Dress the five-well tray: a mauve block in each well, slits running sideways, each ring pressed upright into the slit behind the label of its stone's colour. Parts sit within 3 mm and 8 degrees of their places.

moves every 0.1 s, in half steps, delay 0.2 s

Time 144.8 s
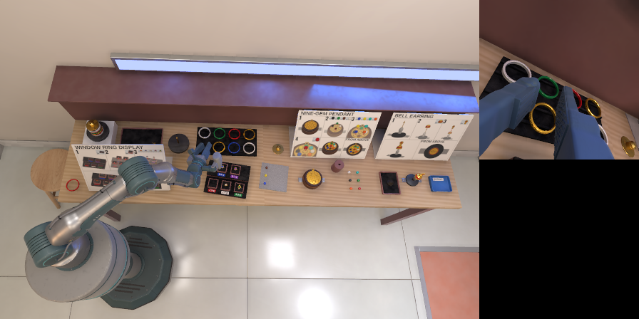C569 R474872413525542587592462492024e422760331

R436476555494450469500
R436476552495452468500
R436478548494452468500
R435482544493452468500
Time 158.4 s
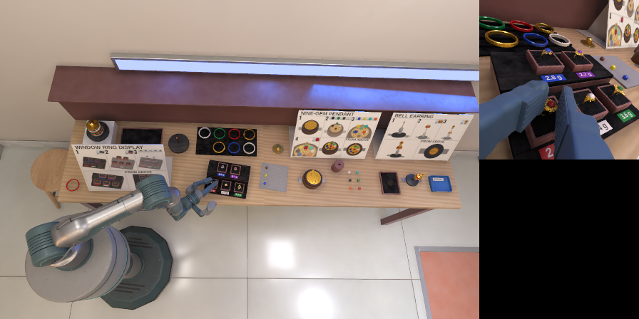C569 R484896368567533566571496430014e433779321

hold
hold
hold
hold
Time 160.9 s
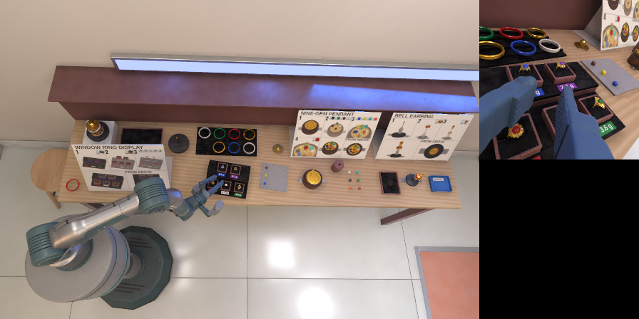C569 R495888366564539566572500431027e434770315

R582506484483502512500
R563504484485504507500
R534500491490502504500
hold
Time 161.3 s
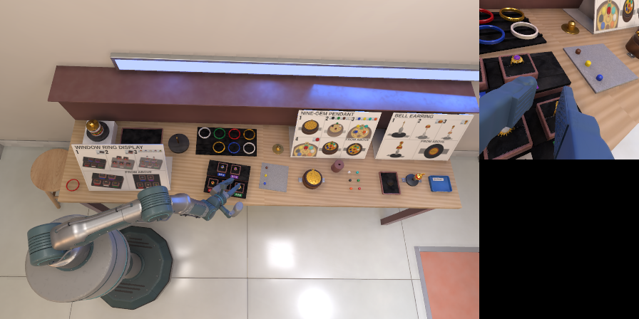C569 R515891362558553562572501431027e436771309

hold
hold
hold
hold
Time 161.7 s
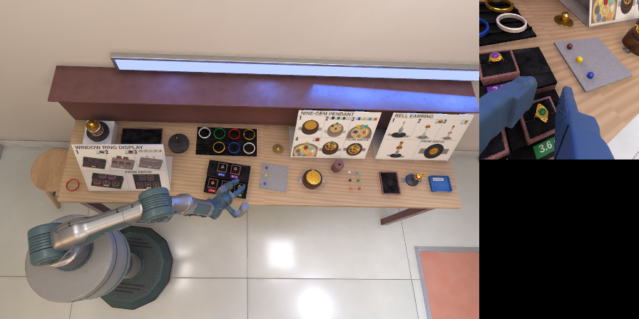C569 R520891361558557559572500430027e437772308

hold
R497498500
hold
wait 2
R499510501500500500497
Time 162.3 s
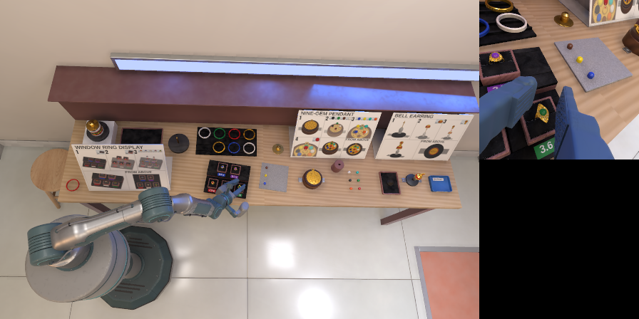C569 R520892361558557559571500430027e437772308

R501522504
R499526504
R497518503
R493510501
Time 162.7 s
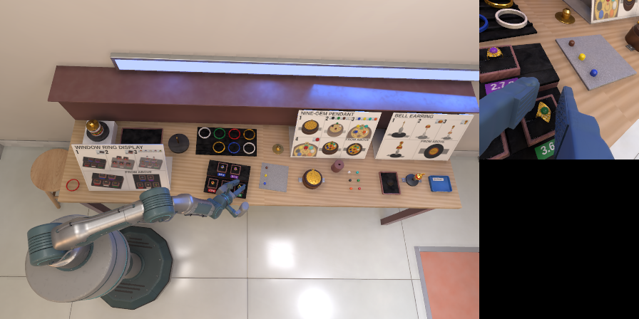C569 R520895362558557559572500430024e437775309

R493502501
hold
hold
hold
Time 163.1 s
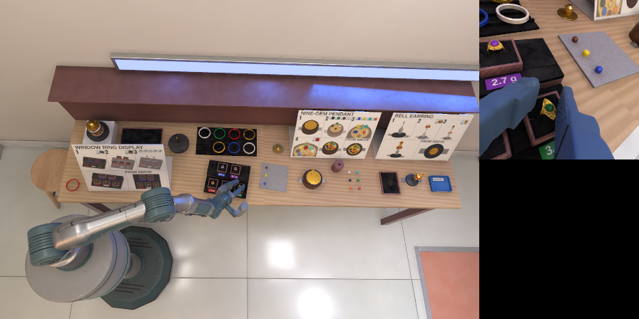C569 R520898363558557559572500430024e437777310

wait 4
R499496499500500500488
hold
hold
hold
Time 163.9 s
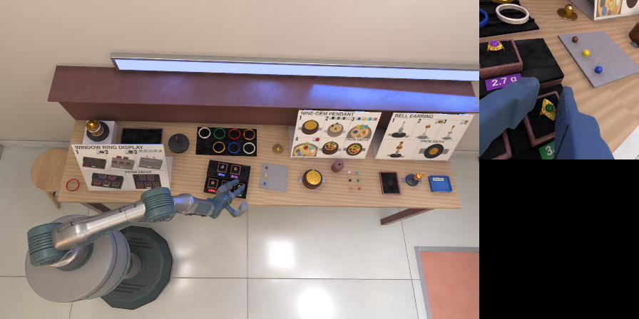C569 R520897363558557559572500430024e437777310

R497496497500500500497
hold
hold
hold
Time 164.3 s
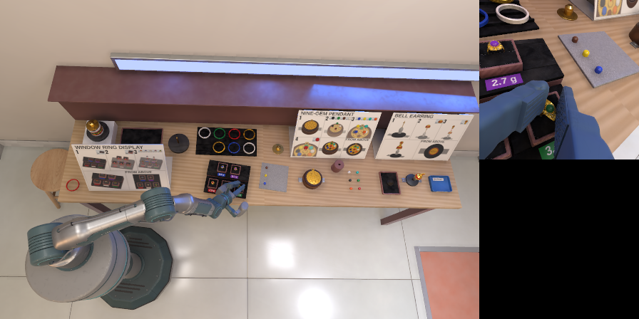C569 R520897363558557559572500430014e437777310

R499498499
R499500499
R497500497
R497500497
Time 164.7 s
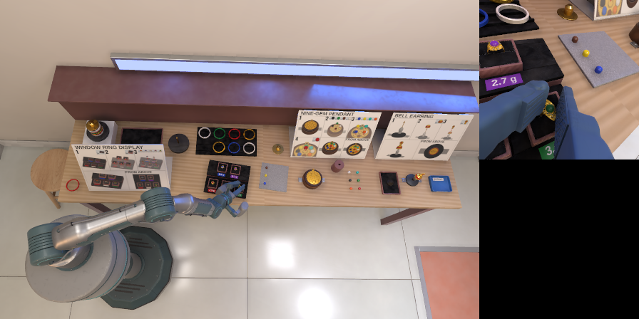C569 R520898363558557559572500430014e437777310

hold
hold
hold
R497498497
R497500497
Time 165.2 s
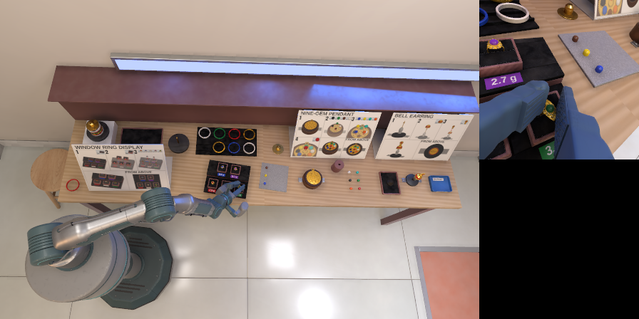C569 R520898363558557559572500430014e437778310

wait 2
R497498497500500500510
R497496497
R499496496
R501494496
hold
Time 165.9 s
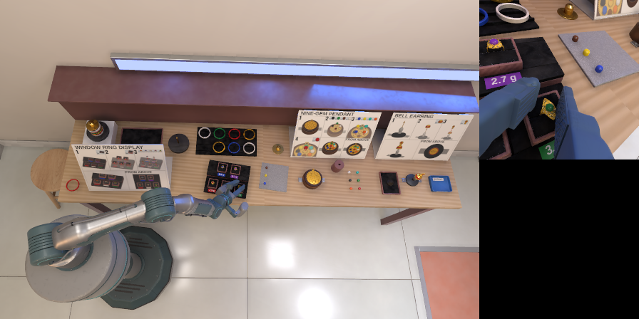C569 R520898362557557559572500430024e437778309

hold
R499496499
hold
R499494499
R499484499
R497470497
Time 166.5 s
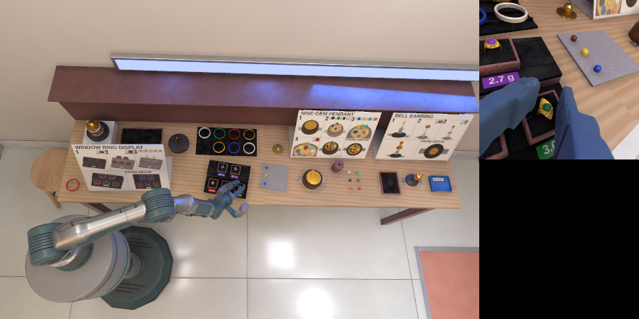C569 R520898362558557559572500430024e438778309

R497458497
R493454496501500499540
R472454477503496497540
R445460456504492496540
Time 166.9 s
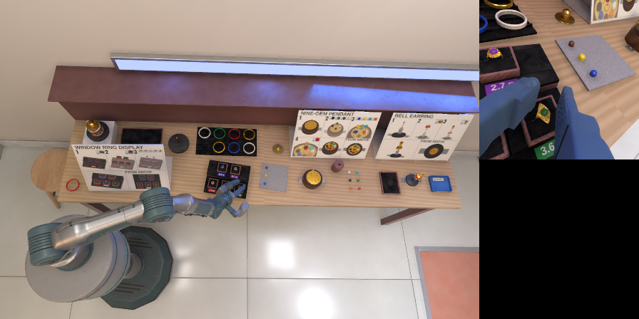C569 R520893362558557559572500430024e437773309

R426466438507490493540
R416474433509488492536
R414478430512490492500
R415478430512492492500
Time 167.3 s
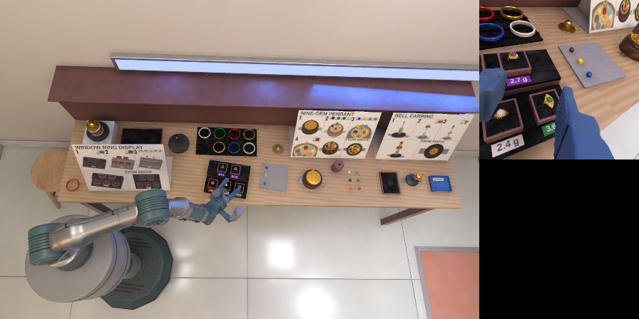C569 R511885354557553563574499433064e436763303

R425482440511496491500
R442484454509498492500
R467490475
R487494490
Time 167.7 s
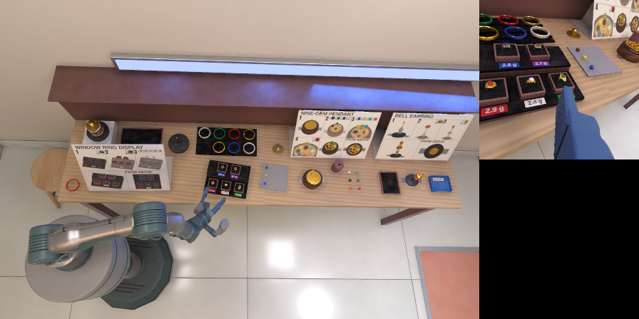C569 R494880340557545569578499437081e436758292

hold
hold
hold
hold
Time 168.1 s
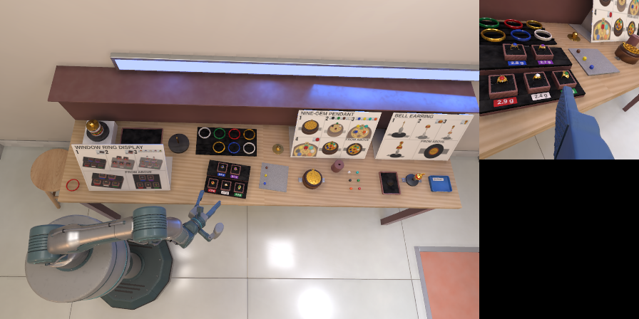C569 R489879337557542570578500437081e437758290

hold
R499498498
hold
hold
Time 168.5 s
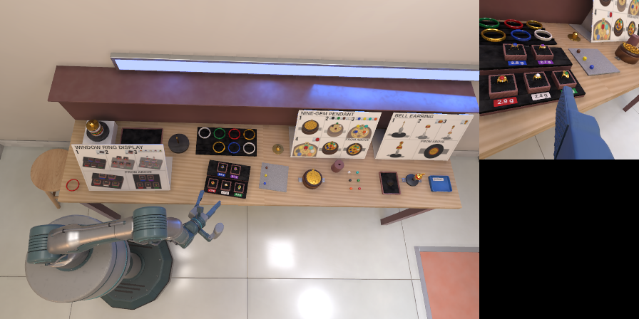C569 R489879337557542571578500437081e437758289

hold
hold
hold
hold
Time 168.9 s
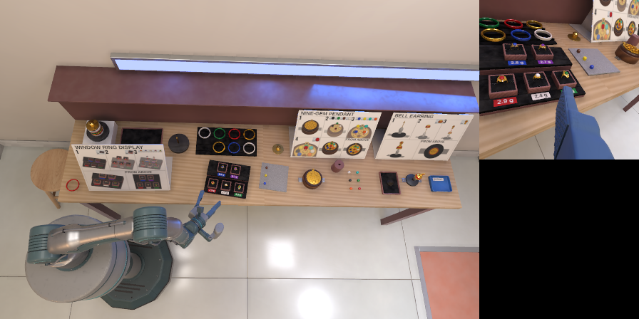C569 R489880337557542571578500437081e437758289

done
